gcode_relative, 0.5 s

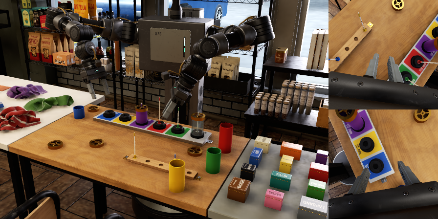R 472 -208 131, 13 38 -91, 95 -31 1, 68. L 614 169 154, 19 -46 -87, -93 -38 0, 22. Base. Camera 1736 603 669, -86 -34 -38, -37 93 1

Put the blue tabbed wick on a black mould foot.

T1 G91 G1 X6.4 Y-97.5 Z-33.0 A0.7 B0.0 C1.9 S67.3
T2 G91 G1 X94.8 Y58.5 Z-22.6 A-3.2 B-1.3 C5.1 S22.4
